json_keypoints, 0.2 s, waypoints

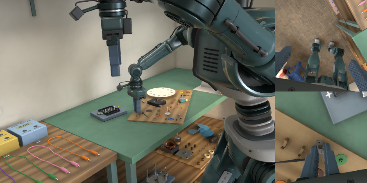R 340 -505 20, 0 0 -100, 45 -90 0, 12. L 392 141 410, 0 0 -100, 0 -100 0, 110. Base. Camera 352 837 571, -1 -95 -32, -100 3 -5
{"right": {"points": [340.1, -504.7, 139.9, 333.1, -490.5, 19.9, 347.3, -518.9, 19.9]}, "left": {"points": [391.7, 140.8, 530.3, 391.7, 75.7, 410.3, 391.7, 205.7, 410.2]}, "base": [0.0, 0.0, 0.000]}

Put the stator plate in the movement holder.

{"right": {"points": [339.8, -504.2, 137.9, 332.9, -490.9, 18.0, 346.1, -517.1, 17.9]}, "left": {"points": [392.0, 140.5, 530.2, 392.0, 75.5, 410.2, 392.0, 205.5, 410.2]}, "base": [-0.2, -0.2, 0.000]}
